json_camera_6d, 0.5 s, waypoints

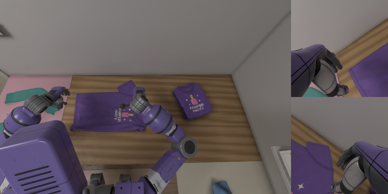R -48 9 862, -3 38 93, -1 -93 38, 41, tips 14 19 124, 21 75 125, 4 75 125, -12 76 122. L -467 9 847, -3 38 93, 2 93 -38, 41, tips 15 -19 124, 21 -75 125, 4 -75 125, -12 -75 122. Base. Camera 903, 3 -46 -89
{"right": {"position": [-0.048, 0.009, 0.862], "rotation": [-1.000, 0.003, -0.030, -0.014, -0.926, 0.377], "gripper": 0.041, "thumb": [0.014, 0.019, 0.124], "index": [0.021, 0.075, 0.125], "middle": [0.004, 0.075, 0.125], "ring": [-0.012, 0.076, 0.122]}, "left": {"position": [-0.467, 0.009, 0.847], "rotation": [0.999, -0.007, 0.036, 0.020, 0.927, -0.375], "gripper": 0.041, "thumb": [0.015, -0.019, 0.124], "index": [0.021, -0.075, 0.125], "middle": [0.004, -0.075, 0.125], "ring": [-0.012, -0.075, 0.122]}, "base": [0.000, 0.000, 0.000]}

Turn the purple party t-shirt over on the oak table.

{"right": {"position": [-0.062, -0.024, 0.882], "rotation": [-0.993, 0.088, -0.073, -0.110, -0.914, 0.390], "gripper": 0.037, "thumb": [0.015, 0.022, 0.124], "index": [0.021, 0.073, 0.125], "middle": [0.004, 0.074, 0.125], "ring": [-0.012, 0.074, 0.122]}, "left": {"position": [-0.464, -0.010, 0.862], "rotation": [0.994, 0.104, -0.018, -0.102, 0.914, -0.393], "gripper": 0.037, "thumb": [0.015, -0.022, 0.124], "index": [0.021, -0.072, 0.125], "middle": [0.004, -0.074, 0.125], "ring": [-0.012, -0.073, 0.122]}, "base": [0.000, 0.000, 0.000]}
